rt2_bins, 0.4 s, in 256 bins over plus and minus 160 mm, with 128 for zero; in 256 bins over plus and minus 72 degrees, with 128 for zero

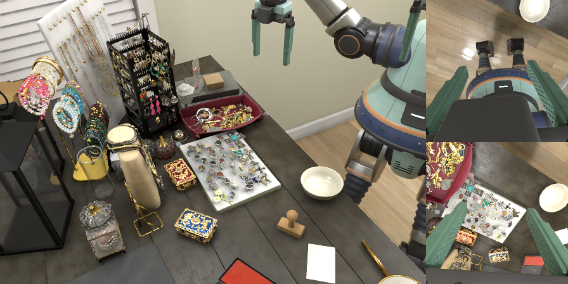R 336 -345 303, 2 1 -100, 7 100 1, 80. L 347 7 392, 0 0 -100, 0 -100 0, 80. Camera 1094 92 775, -57 -50 -65, -61 79 -7

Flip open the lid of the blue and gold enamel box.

0 142 98 118 134 119 95 0 128 128 128 128 128 128 0
